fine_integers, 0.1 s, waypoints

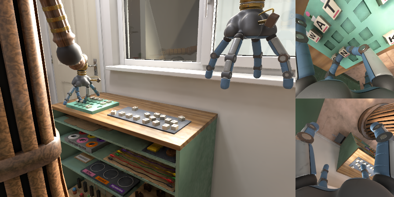R 415 -417 320, 0 0 -100, 0 100 0, 195, tips 0 -110 179, 109 0 179, 0 109 179, -109 0 179. L 420 650 42, -2 10 -99, 18 -98 -10, 22, tips 0 19 179, 136 0 165, 0 -22 179, -136 0 165. Base. Camera -180 -648 419, 66 70 -26, 73 -69 -1
41544,-41725,31953,-12,-31393,-17,19540,0,-10958,17893,10938,2,17899,0,10939,17899,-10939,2,17899,41984,64981,4248,-30265,-2738,116,2206,0,1925,17913,13622,2,16540,-9,-2241,17947,-13579,2,16526,0,0,0

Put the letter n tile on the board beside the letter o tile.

41552,-41745,31946,-15,-31404,-11,19540,0,-10956,17894,10935,2,17900,0,10935,17900,-10935,2,17900,41978,64961,4177,-30265,-2768,94,834,0,1925,17913,13589,1,16564,-9,-2041,17897,-13647,2,16505,31,-3,1
